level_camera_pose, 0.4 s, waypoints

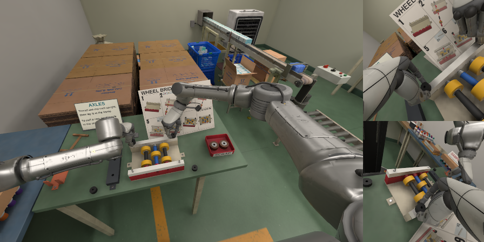R -44 575 501, 1 100 0, -76 0 -65, 11, tips 15 31 134, 20 68 135, 7 49 68, -11 47 60. L -245 575 456, -1 100 0, 6 0 -100, 11, tips 15 -31 134, 17 -68 135, 7 -48 68, -11 -47 60. Base. Camera 665, 0 69 72, 100 0 0
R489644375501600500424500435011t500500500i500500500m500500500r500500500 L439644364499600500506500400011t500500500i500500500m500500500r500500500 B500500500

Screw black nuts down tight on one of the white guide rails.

R489644375501600501400501496000t508527490i502474490 L439644364500600500443500418000t502474490i504526490
